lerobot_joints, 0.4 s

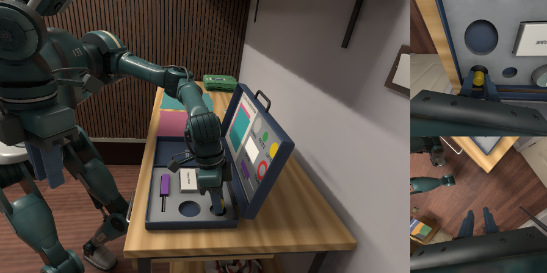R joints 110 51 -89 100 -74 105 -38, 442 -243 218, -1 -1 -100, 100 0 -1, 22. L joints 85 4 -87 53 -110 84 -110, 622 33 39, 25 9 -97, -35 94 -1, 22. Torso joints 297. Base. Camera 788 -405 474, -40 79 -47, 87 49 8
{"right_j1.pos": 110.3, "right_j2.pos": 50.6, "right_j3.pos": -88.6, "right_j4.pos": 99.9, "right_j5.pos": -73.8, "right_j6.pos": 105.1, "right_j7.pos": -38.5, "right_grip.pos": 20, "left_j1.pos": 85.1, "left_j2.pos": 3.6, "left_j3.pos": -86.9, "left_j4.pos": 52.7, "left_j5.pos": -109.7, "left_j6.pos": 83.8, "left_j7.pos": -109.7, "left_grip.pos": 20, "t1.pos": 296.6, "forward.pos": 0.0, "left.pos": 0.0, "turn_left.pos": 0.0}

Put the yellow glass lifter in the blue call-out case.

{"right_j1.pos": 110.3, "right_j2.pos": 50.6, "right_j3.pos": -88.6, "right_j4.pos": 99.9, "right_j5.pos": -73.8, "right_j6.pos": 105.1, "right_j7.pos": -38.5, "right_grip.pos": 20, "left_j1.pos": 85.1, "left_j2.pos": 3.6, "left_j3.pos": -86.8, "left_j4.pos": 52.7, "left_j5.pos": -109.7, "left_j6.pos": 83.7, "left_j7.pos": -109.7, "left_grip.pos": 34, "t1.pos": 296.6, "forward.pos": 0.1, "left.pos": 0.0, "turn_left.pos": 0.0}
